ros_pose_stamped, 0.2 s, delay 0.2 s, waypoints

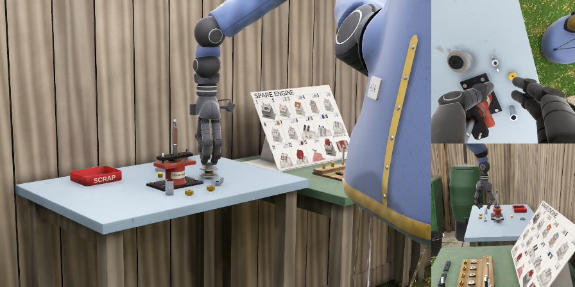R 312 -775 898, 1 3 -100, -5 100 3, 35, tips 0 -30 177, 15 28 178, -15 28 178. Base. Camera 773 1176 1322, -24 -95 -19, -97 24 1
pose: {position: {x: 0.3123, y: -0.7752, z: 0.8975}, orientation: {x: -0.024, y: 1.000, z: 0.013, w: 0.004}}
gripper: {position: 0.0348}
thumb: {thumb_x: 0.0000, thumb_y: -0.0295, thumb_z: 0.1768}
index: {index_x: 0.0152, index_y: 0.0277, index_z: 0.1784}
middle: {middle_x: -0.0152, middle_y: 0.0280, middle_z: 0.1778}
base: {forward: 0.0000, left: 0.0000, turn_left: 0.000}

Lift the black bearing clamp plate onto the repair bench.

pose: {position: {x: 0.3607, y: -0.8254, z: 0.9484}, orientation: {x: -0.165, y: 0.986, z: 0.011, w: 0.000}}
gripper: {position: 0.0459}
thumb: {thumb_x: 0.0000, thumb_y: -0.0351, thumb_z: 0.1768}
index: {index_x: 0.0152, index_y: 0.0334, index_z: 0.1783}
middle: {middle_x: -0.0152, middle_y: 0.0338, middle_z: 0.1778}
base: {forward: 0.0000, left: 0.0000, turn_left: -0.001}
